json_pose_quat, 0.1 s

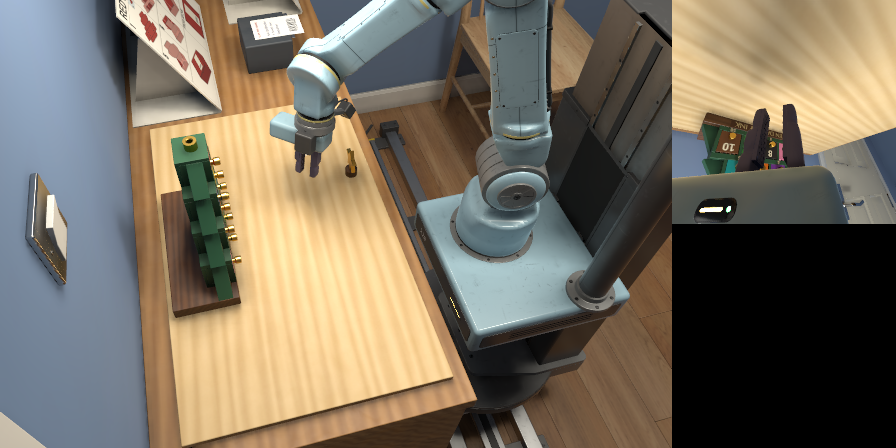R 409 -93 898, 13 16 -98, -76 65 0, 17. Camera 552 618 1678, -16 -59 -79, -97 25 0
{"arm": {"position": [0.409, -0.093, 0.898], "rotation": [0.093, -0.417, 0.903, 0.045], "gripper": 0.017}}

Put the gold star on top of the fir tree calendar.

{"arm": {"position": [0.388, -0.103, 0.903], "rotation": [0.066, -0.483, 0.872, 0.043]}}
